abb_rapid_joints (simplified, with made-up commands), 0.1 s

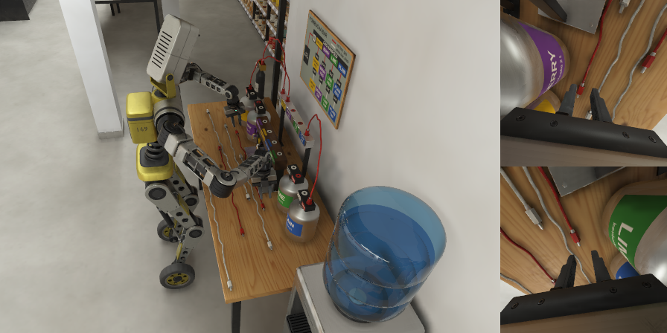R joints 65 56 -84 103 61 -85 -33, 439 -307 90, 9 -22 -97, 98 -13 12, 29. L joints 54 60 -70 112 64 -79 -34, 418 259 101, 15 -2 -99, -98 -10 -15, 26. Torso joints 435. Base. Camera 65 -1419 1321, 19 72 -67, 97 -22 4
T_ROB_R: MoveAbsJ [65.4,55.8,-84.2,102.6,61.0,-85.0,-32.5], v10, fine, tool0;
T_ROB_R: g_MoveTo 29.4;
T_ROB_L: MoveAbsJ [53.6,60.1,-69.8,112.1,63.6,-78.9,-33.8], v10, fine, tool0;
T_ROB_L: g_MoveTo 26.5;
Set_torso [434.8];
Set_base [0.0,0.0,0.0];

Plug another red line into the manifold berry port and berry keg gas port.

T_ROB_R: MoveAbsJ [65.7,51.7,-86.2,99.5,61.0,-88.0,-36.7], v200, fine, tool0;
T_ROB_L: MoveAbsJ [53.5,61.4,-72.7,109.3,62.2,-76.3,-39.5], v200, fine, tool0;
Set_base [0.1,0.0,0.0];
